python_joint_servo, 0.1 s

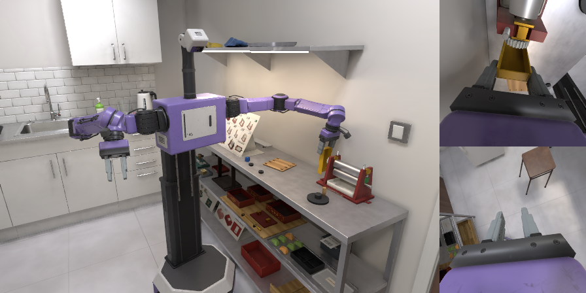R joints 98 128 101 142 54 90 9, 347 -481 283, 54 -20 -82, -35 -94 0, 37. L joints 98 73 79 72 48 123 -54, 472 557 168, -22 4 -98, -18 -98 0, 61. Torso joints 824. Base. Camera 1250 -721 691, -75 57 -33, 60 80 -2
right.servo_j([1.709, 2.232, 1.768, 2.470, 0.950, 1.571, 0.150])
right.gripper.move(0.037)
left.servo_j([1.704, 1.272, 1.371, 1.263, 0.844, 2.148, -0.939])
left.gripper.move(0.061)
torso.move(0.824)
base.move(0.000, 0.000, 0.000)

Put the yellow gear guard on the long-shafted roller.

left.servo_j([1.702, 1.265, 1.372, 1.251, 0.849, 2.147, -0.945])
left.gripper.move(0.051)
